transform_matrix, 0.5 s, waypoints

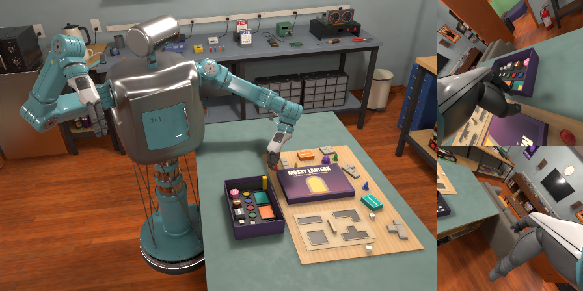R 489 -287 474, 0 0 -100, 100 0 0, 96, tips 15 -12 123, 21 106 124, 4 106 125. L 505 315 107, 2 -1 -100, -49 87 -2, 13, tips 15 -27 125, 15 -67 126, 7 -44 74. Base. Camera 1437 -329 958, -76 33 -56, 44 90 -6
right matrix: -0.002 1.000 0.000 0.489 1.000 0.002 0.002 -0.287 0.002 0.000 -1.000 0.474; gripper: 0.096; thumb: 0.015 -0.012 0.123; index: 0.021 0.106 0.124; middle: 0.004 0.106 0.125
left matrix: -0.874 -0.485 0.022 0.505 -0.486 0.874 -0.005 0.315 -0.017 -0.015 -1.000 0.107; gripper: 0.013; thumb: 0.015 -0.027 0.125; index: 0.015 -0.067 0.126; middle: 0.007 -0.044 0.074
base: 0.000 0.000 0.000

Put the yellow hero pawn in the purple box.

right matrix: -0.001 1.000 0.000 0.489 1.000 0.001 0.001 -0.287 0.001 0.000 -1.000 0.474
left matrix: -0.982 -0.189 0.003 0.477 -0.189 0.982 0.000 0.442 -0.003 0.000 -1.000 0.095; thumb: 0.015 -0.027 0.124; middle: 0.006 -0.044 0.074
